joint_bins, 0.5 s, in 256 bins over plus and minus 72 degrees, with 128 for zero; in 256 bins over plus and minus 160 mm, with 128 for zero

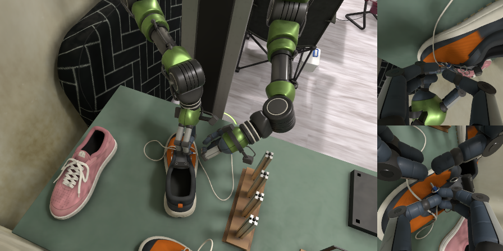R joints -39 -8 98 5 -79 45, 445 12 92, 71 6 -70, 70 -21 69, 0, tips 0 -6 129, 12 6 132, -12 3 130. L joints 2 -13 96 64 -56 141, 425 63 112, -4 -64 -76, 90 -36 25, 6, tips 0 12 130, 12 -11 131, -12 -11 130. Torso joints 773. Base. Camera 810 71 790, -55 -8 -83, -22 98 4

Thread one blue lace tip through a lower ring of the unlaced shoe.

128 128 128 128 128 128 0 128 128 128 128 128 128 128 128 128 126 130 123 130 130 126 10 128 127 128 128 128 128 128 129 128 128 128 128 128
